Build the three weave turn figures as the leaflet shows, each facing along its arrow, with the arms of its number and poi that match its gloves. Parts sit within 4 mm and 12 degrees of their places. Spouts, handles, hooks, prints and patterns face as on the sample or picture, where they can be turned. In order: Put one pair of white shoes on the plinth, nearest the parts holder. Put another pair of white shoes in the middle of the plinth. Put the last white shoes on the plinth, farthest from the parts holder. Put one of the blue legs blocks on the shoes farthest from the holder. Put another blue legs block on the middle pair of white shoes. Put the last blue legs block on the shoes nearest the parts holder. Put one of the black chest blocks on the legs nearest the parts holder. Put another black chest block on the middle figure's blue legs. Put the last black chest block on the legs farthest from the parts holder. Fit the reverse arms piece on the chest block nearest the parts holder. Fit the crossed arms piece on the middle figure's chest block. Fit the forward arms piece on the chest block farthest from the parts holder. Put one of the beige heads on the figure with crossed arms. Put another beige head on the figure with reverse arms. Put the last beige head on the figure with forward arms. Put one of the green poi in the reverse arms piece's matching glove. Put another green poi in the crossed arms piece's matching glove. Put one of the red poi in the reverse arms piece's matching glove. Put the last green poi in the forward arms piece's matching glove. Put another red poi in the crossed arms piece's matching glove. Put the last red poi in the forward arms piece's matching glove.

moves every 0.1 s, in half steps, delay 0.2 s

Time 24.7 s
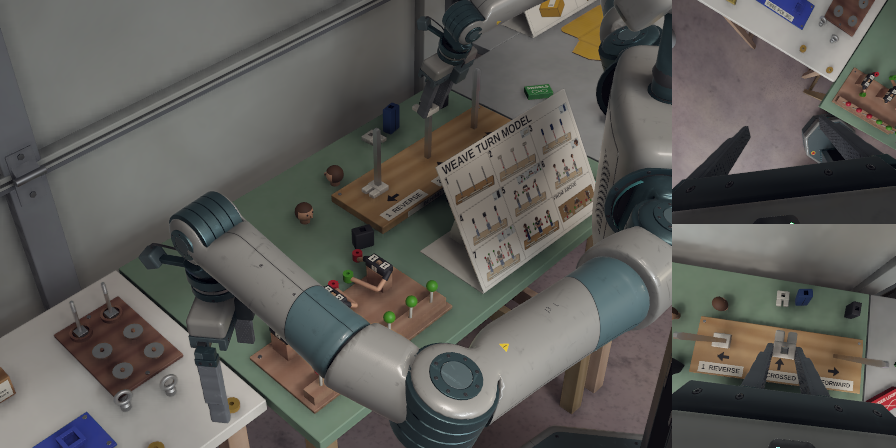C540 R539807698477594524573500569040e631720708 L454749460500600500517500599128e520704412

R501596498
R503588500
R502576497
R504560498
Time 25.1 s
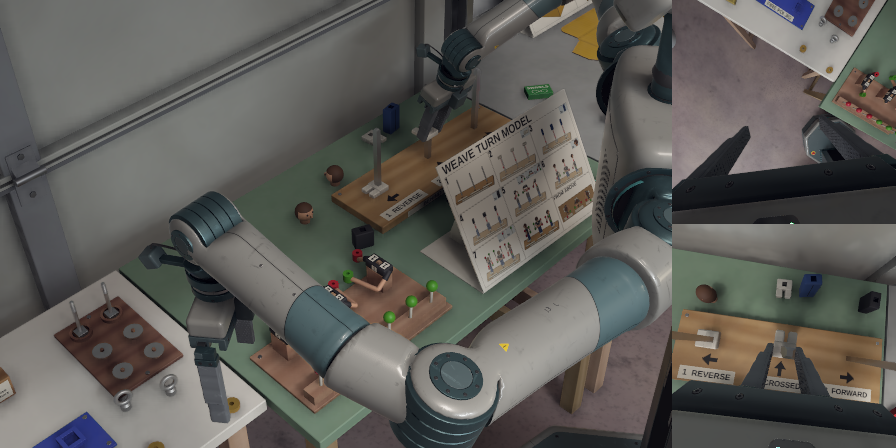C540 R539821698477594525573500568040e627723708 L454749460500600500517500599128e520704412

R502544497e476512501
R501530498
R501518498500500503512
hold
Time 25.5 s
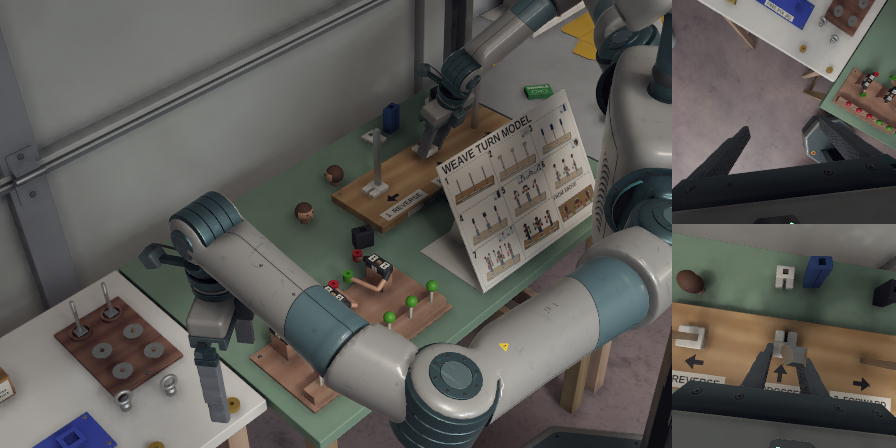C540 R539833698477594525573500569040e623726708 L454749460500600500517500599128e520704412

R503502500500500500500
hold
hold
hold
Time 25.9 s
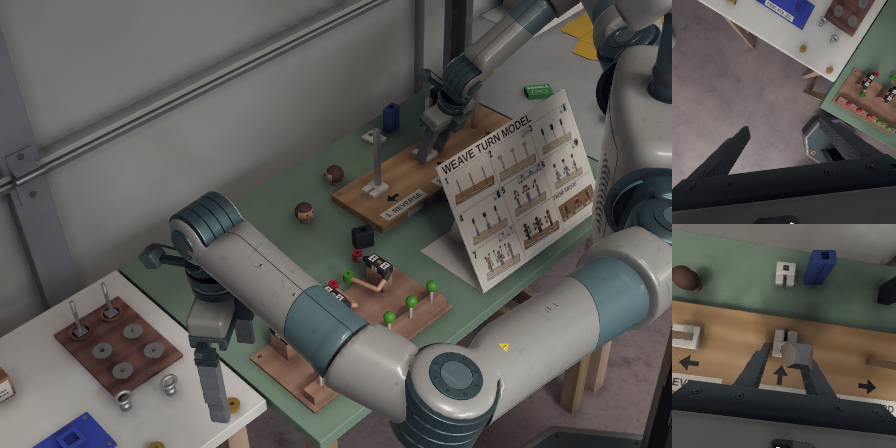C540 R539835698477594525573500569052e622727708 L454749460500600500517500599128e520704412

R501494498
R501486498
R501466498
R501440498
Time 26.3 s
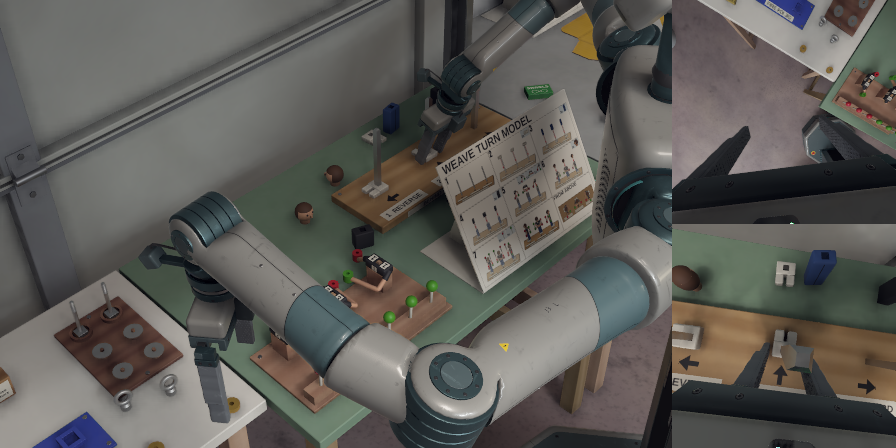C540 R539835698477594524573500569052e622727708 L454749460500600500517500599128e520704412

R503408500
R503380500
R501358498
R500346500500502500500
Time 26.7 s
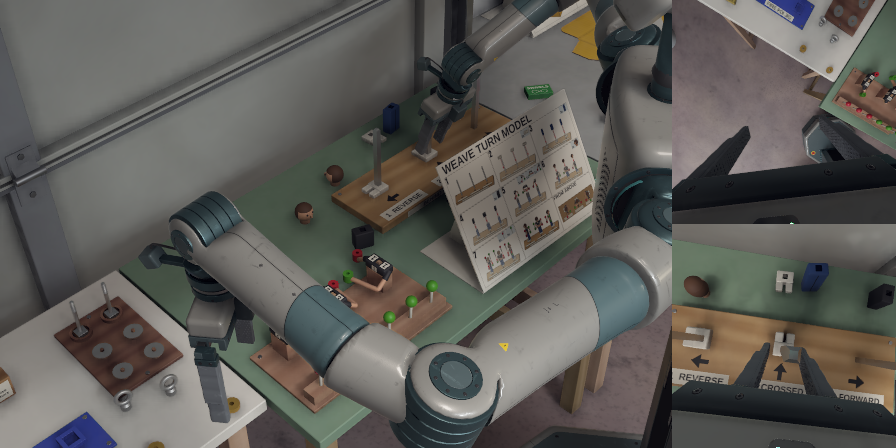C540 R539823698477594525573500568052e627723708 L454749460500600500517500599128e520704412

R495346506500510500500
R486356514500522500500
R469388529500544500500
R451428543500568500514
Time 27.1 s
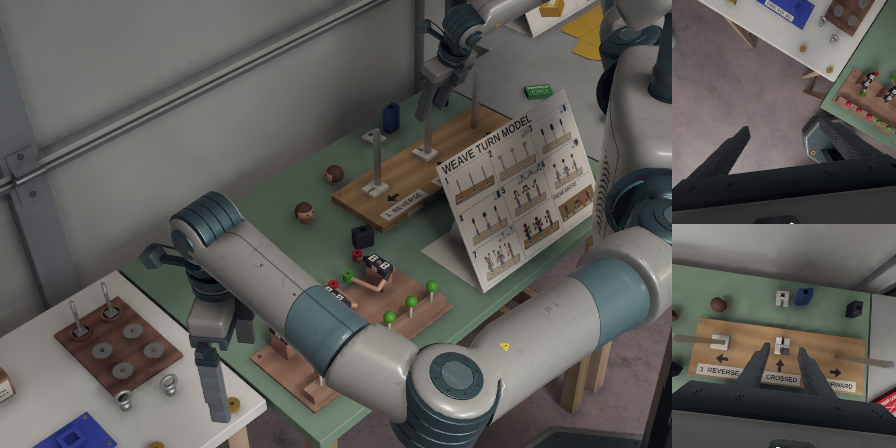C540 R538799699478594526576500565052e632718708 L454749460500600500517500599128e520704412

R434484557500592500500
R422534566500608500500e348532499
R415578571500616500500
R414604569503620500500
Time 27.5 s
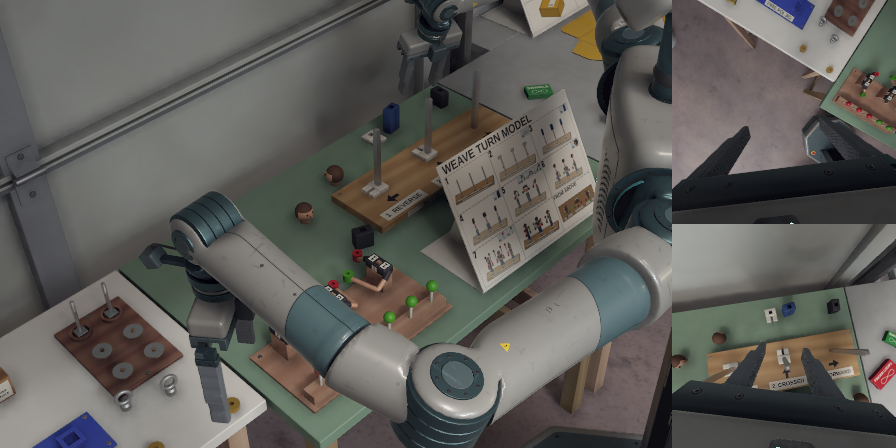C540 R529793707490594531596500529066e617722709 L454749460500600500517500599128e520704412

R418618568503616500500
R423622561503610500500
R435622553504596501500
R445622543504582501500
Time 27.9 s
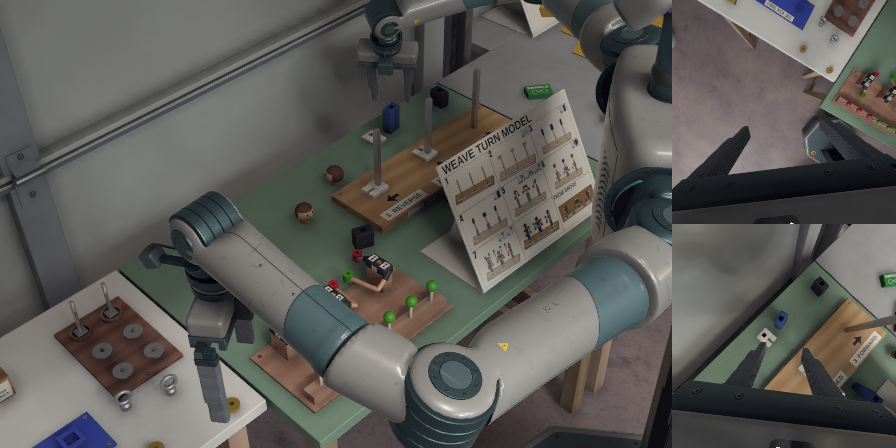C540 R515810718512595530594499466066e591730704 L453750460500600500517500599128e520704412

R461610530504558501500
R477592520504536501500
R490564510503518502500
R498540506
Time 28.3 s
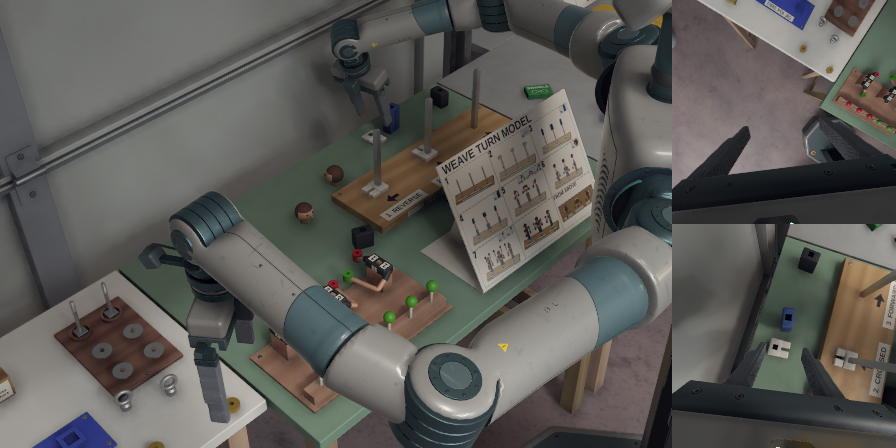C540 R507827724523594525575499434066e574740696 L453750460500600500517500599128e520704411

R500520503502502501500
hold
hold
hold
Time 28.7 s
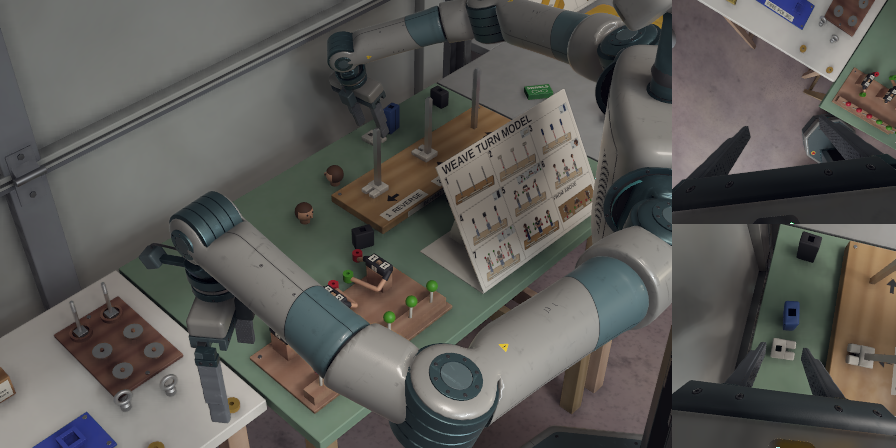C540 R507832724523594525573500432066e572743694 L454749460500600500517500599128e520704411

hold
hold
R504508498500502500500
R502522497
R502532497500504500500
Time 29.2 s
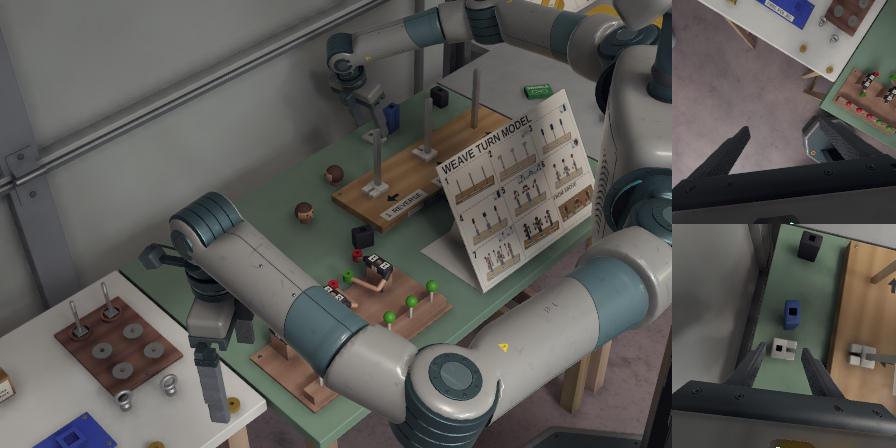C540 R507833724523594525573500432066e572743694 L454749460500600500517500599128e520704412

R501536498e481516485
R503528500e482514488
R501520498e485508490
R501510498
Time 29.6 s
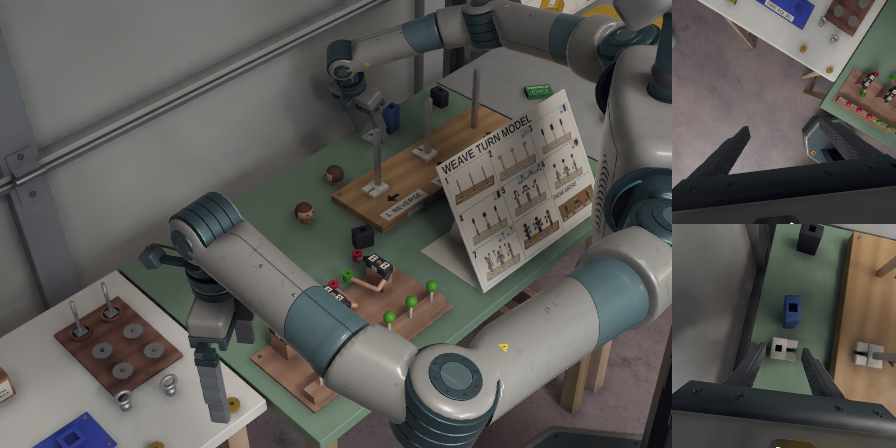C540 R507838724524594525572500431066e570745693 L454750460500600500517500599128e520704412

hold
hold
R501498498500500500474
hold
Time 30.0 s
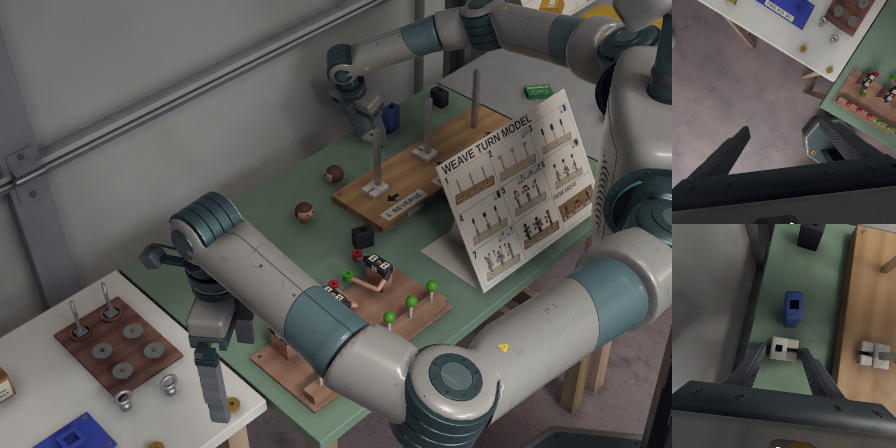C540 R507840724524594525572500430066e569745692 L454749460500600500517500599128e520704412

hold
R503498500
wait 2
R503494500
R503486500
R501466498
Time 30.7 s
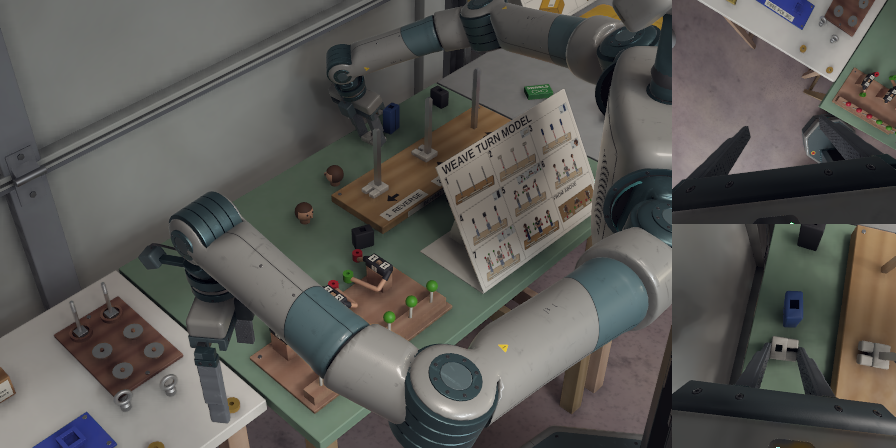C540 R507840724524594524572500430049e569745692 L454749460500600500517500599128e520704412

R501440498
R501408498
R506378499500498500500
R520356501500490500500
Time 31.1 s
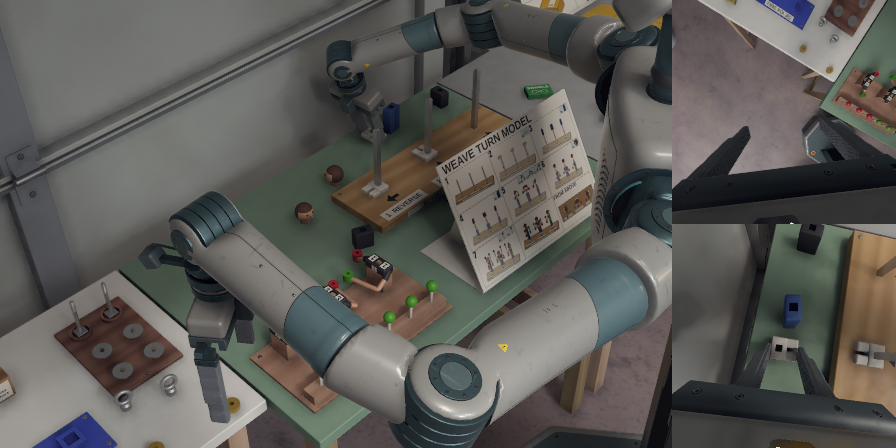C540 R507836724524594525572500430049e570744693 L454750460500600500517500599128e520704412

R537344501500478500500
R570342505500456500500
R605346509500432500500
R641364513498410499500
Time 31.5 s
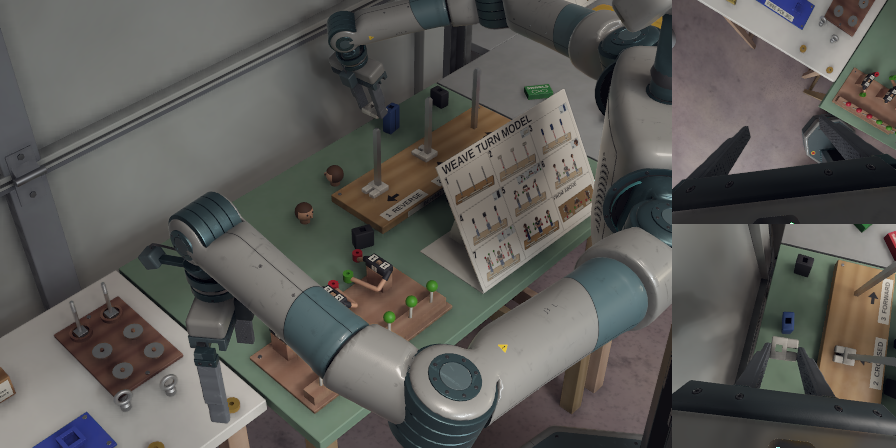C540 R509813725522594527576501436049e581731701 L453750460500600500517500599128e520704412

R664386513498392499500
R678418511500382497500
R683448508500378497500
R681472504500378497500
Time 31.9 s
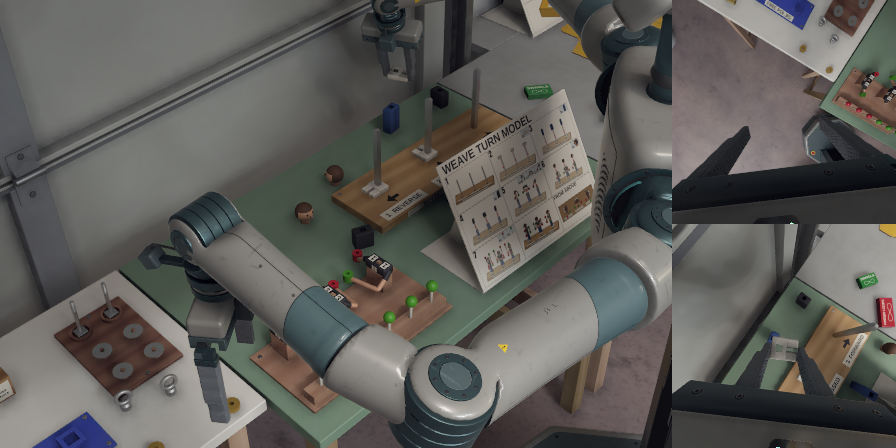C540 R530792727506594534598501478049e616721709 L454749460500600500517500599128e520704412

R672488502498384499500e749452445
R649496499500398500500e708462435
R621500499500418500500e662474438
R582508496500444500500
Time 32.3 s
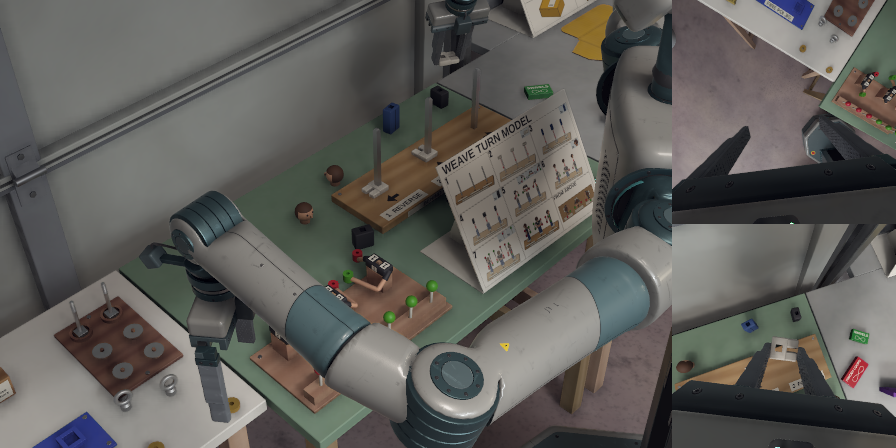C540 R557788728486594531591500541049e656713702 L454749460500600500517500599128e520704412

R550512499500466500500
R524514499
R510512500
hold
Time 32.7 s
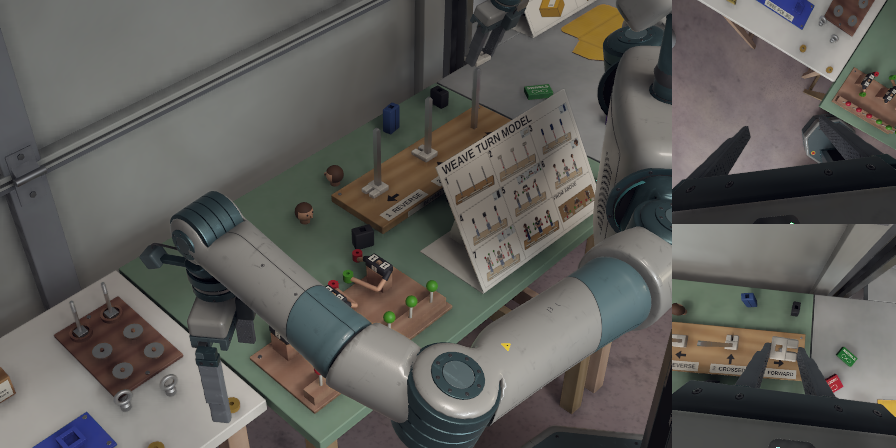C540 R570789728477594525574500567049e669711696 L454749460500600500517500599128e520704412

hold
hold
hold
hold
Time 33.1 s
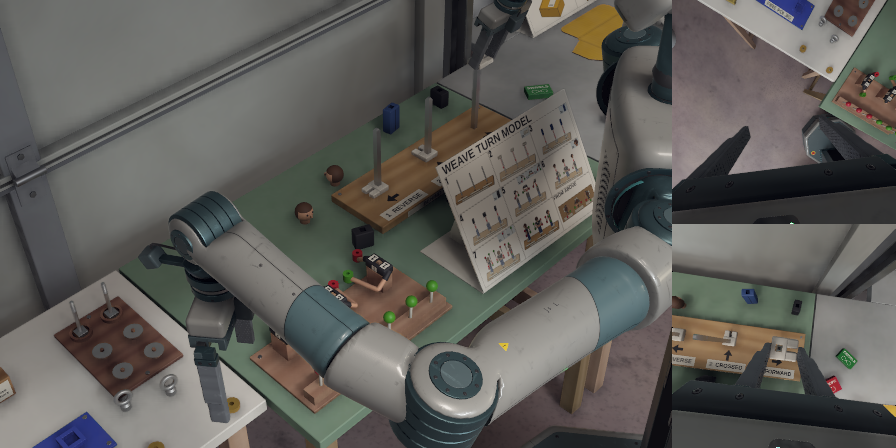C540 R571791728476594525573500568049e669711696 L454749461500600500517500599128e520704412

R501496498502500501500
R501494498505500504500
R503490500509500507500
R504488498513500513500
R502486497513500513500
R502488497510500510500
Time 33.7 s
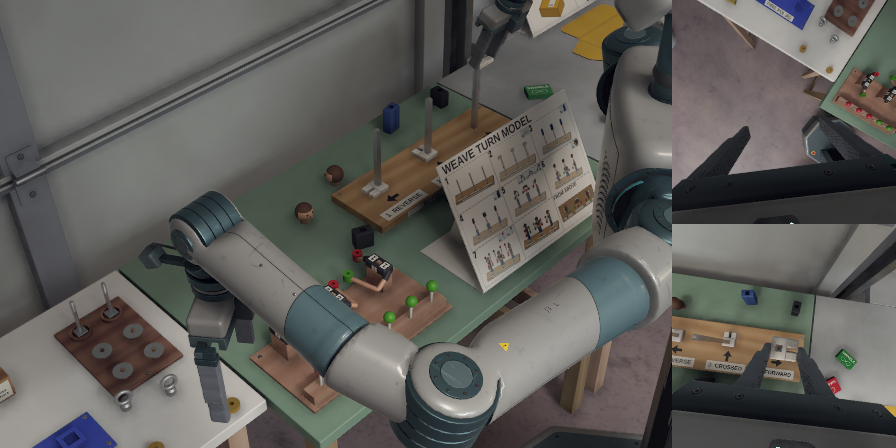C540 R571790728475593528573500568049e671711695 L454749461500600500517500599128e520704412

hold
hold
hold
hold
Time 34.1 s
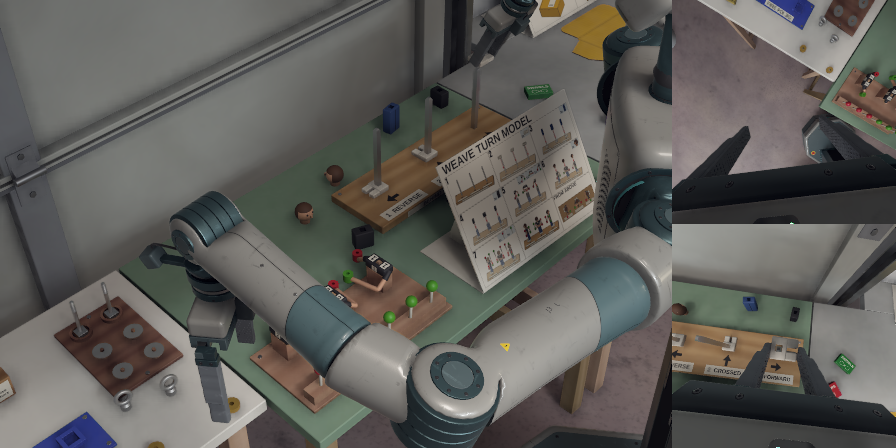C540 R571788728470590532573500568049e674711693 L454749460500600500517500599128e520704412

hold
hold
R501506498
R500516500
R500526500
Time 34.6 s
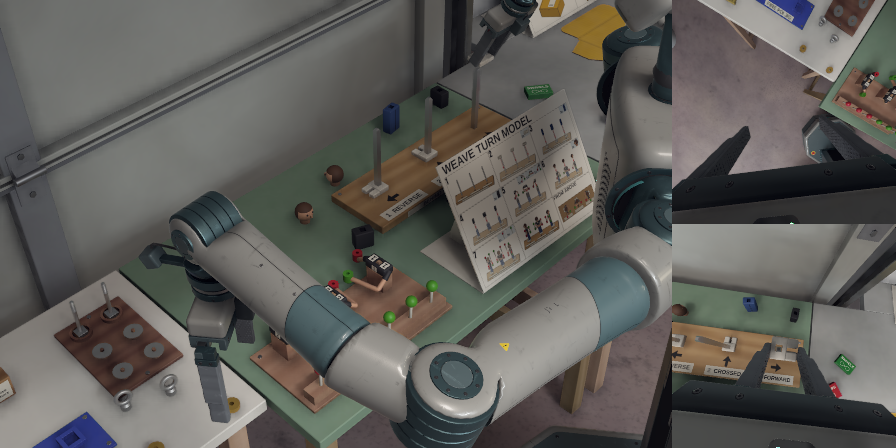C540 R571789728470590532573500568049e674711693 L454749460500600500517500599128e520704412

R502534501
R503546500
R501560498
R501578498
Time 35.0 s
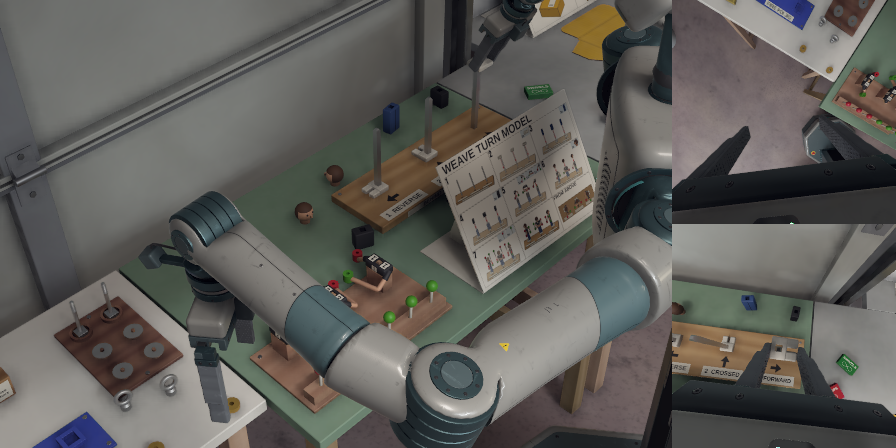C540 R571794728470590532573500568049e673711694 L454749460500600500517500599128e520704412

R499596502e473520517
R502616501
R499506507498500499500
hold
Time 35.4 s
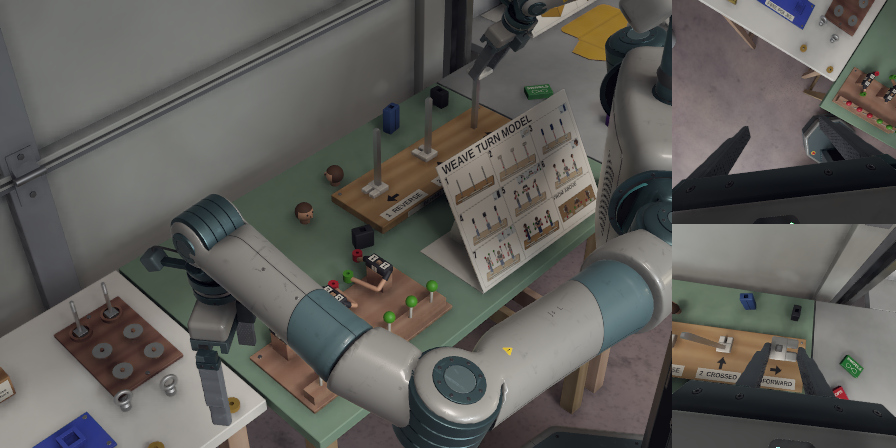C540 R571802728467588535573500568050e671713695 L454750458500600501517499599128e520704412

hold
hold
hold
hold
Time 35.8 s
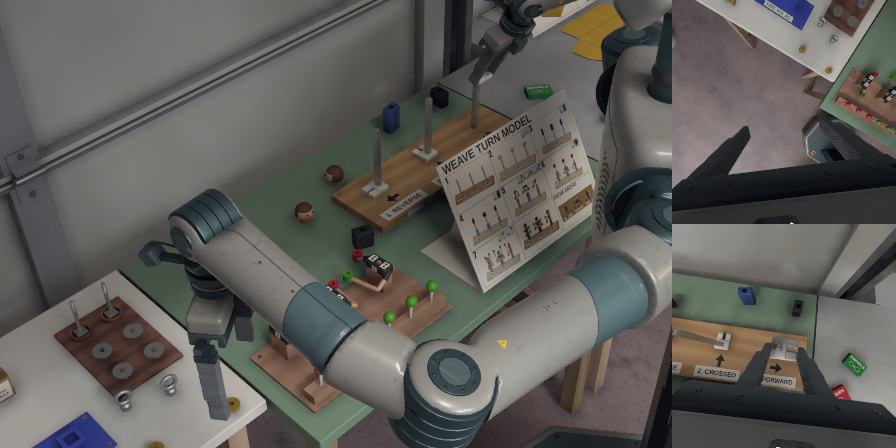C540 R571799728469589532573500568049e672711695 L454749460500600500517500599128e520705412

R495496506
hold
hold
hold
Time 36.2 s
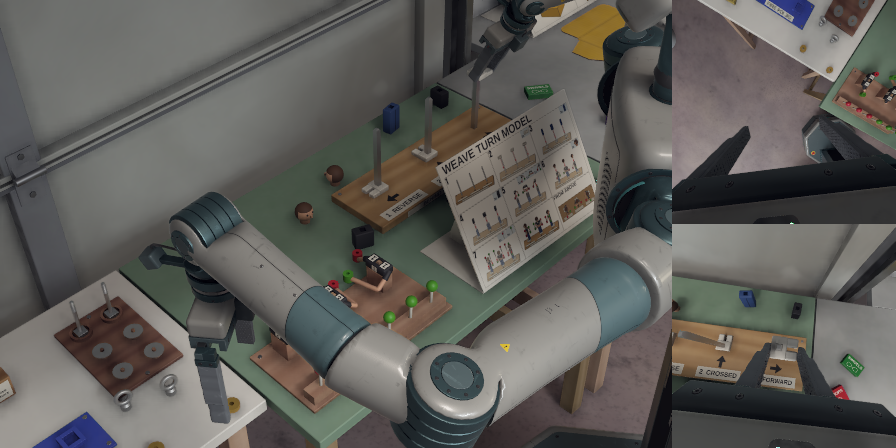C540 R571799728469589532573501568049e672711695 L454749460500600500517500599128e520704412

hold
R497496508500500500500
R495496506497500498500
R495496506494500495500
R495496506494500495500
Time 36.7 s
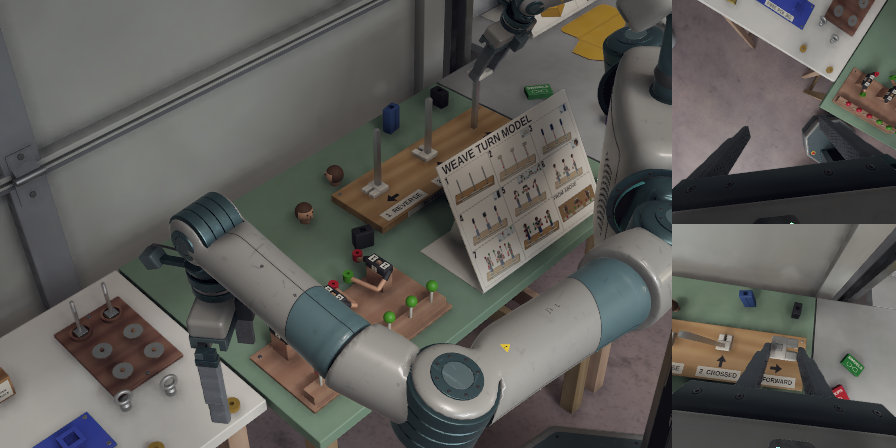C540 R571799728470590531573501568049e671711695 L454749460500600500517500599128e520705412

R495504506
R495514506
R495530506
R495544506
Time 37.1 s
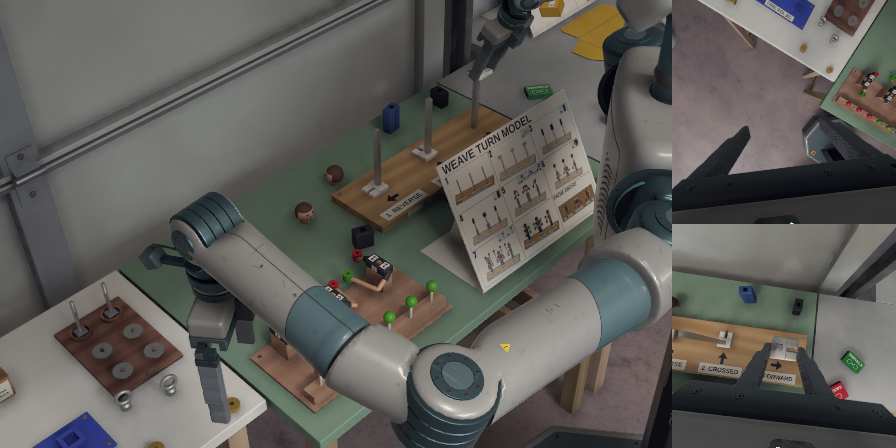C540 R571799728473592528573501568049e670711696 L454749460500600500517500599128e520704412

R495560509
R495570509
R495580509
R494584508
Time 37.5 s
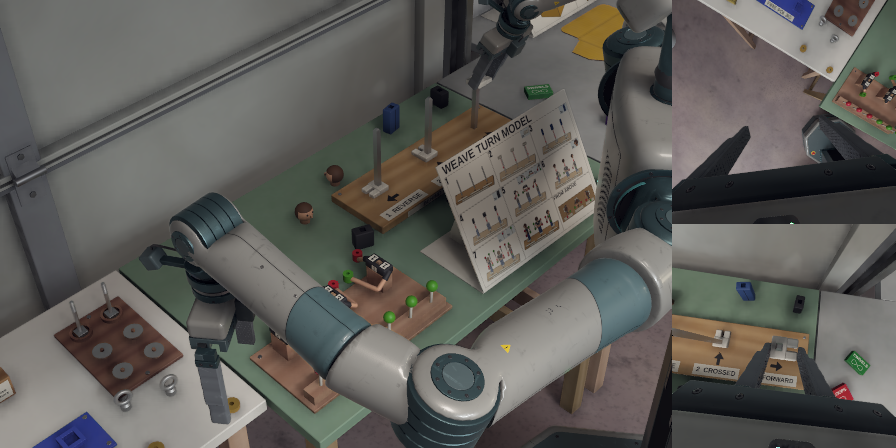C540 R571807728472592528573501568049e667712697 L454750460500600500517500599128e520705412

R493586509
R493586509
R493584509
R493580509
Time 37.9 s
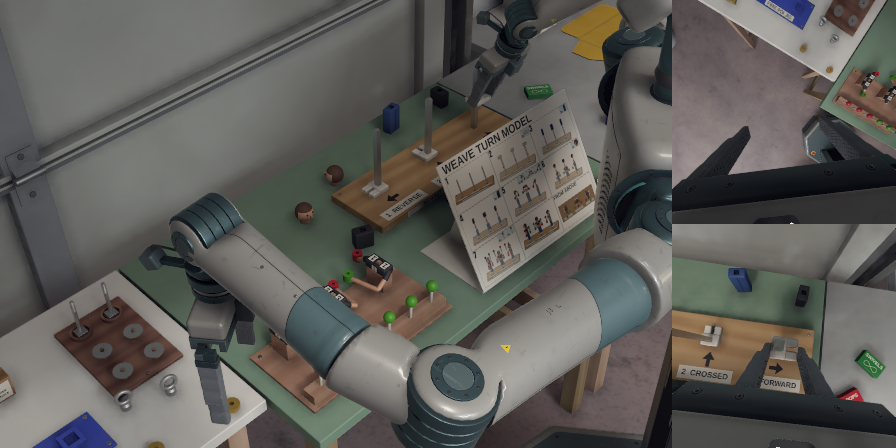C540 R571820728473592528573501568049e661713700 L454750460500600500517500599128e520705412

R493570509
R491558511
R493540509
R491526511502500501512
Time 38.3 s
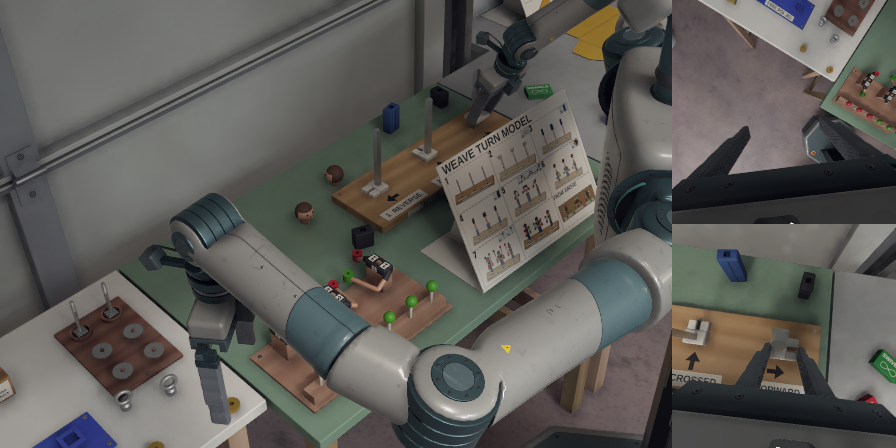C540 R571830728472592528573501568049e657715702 L454750460500600500517500599128e520705412

R491514511
R496508505
hold
hold
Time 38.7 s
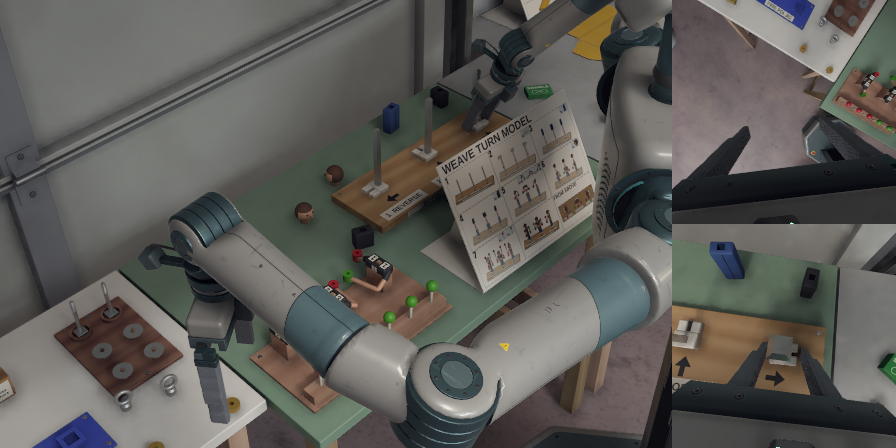C540 R569835730472592528573501569061e652717704 L453750461500600500517500599128e520705412

hold
hold
hold
hold
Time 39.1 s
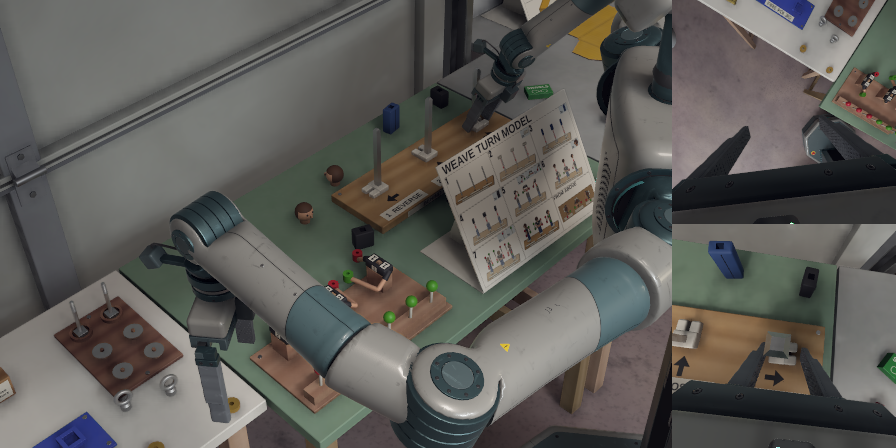C540 R570835729472592529573501568061e653717703 L454749460500600500517500599128e520704412

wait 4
R503498500
hold
hold
R503494500
R503486500
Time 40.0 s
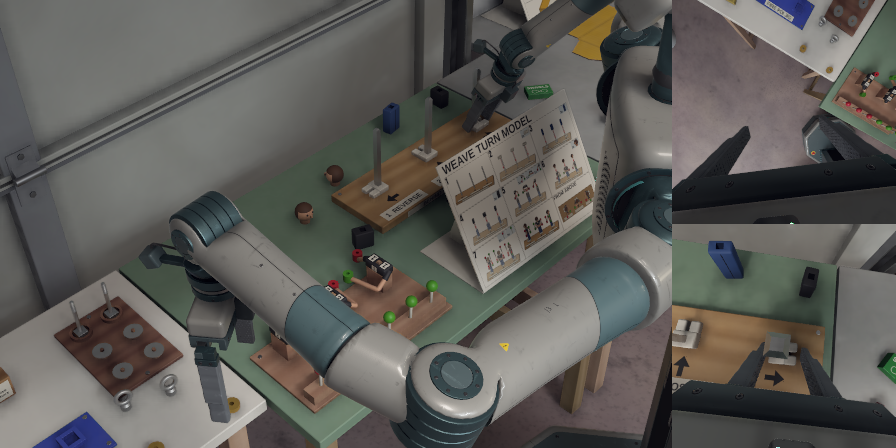C540 R570835730472592529573501568061e653717703 L454749460500600500517500599128e520704412

R501466498
R501444498
R501412498e548486482
R502388497
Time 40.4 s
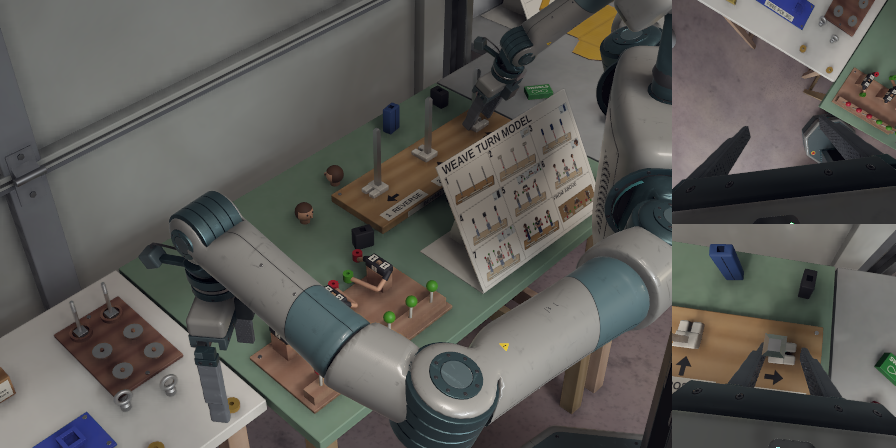C540 R570831730472592529573501568061e655716703 L454749461500600500517500599128e520704412

R502366494
R504356485498500499500
R506356467495498493500e546480478
R509366443490496490481
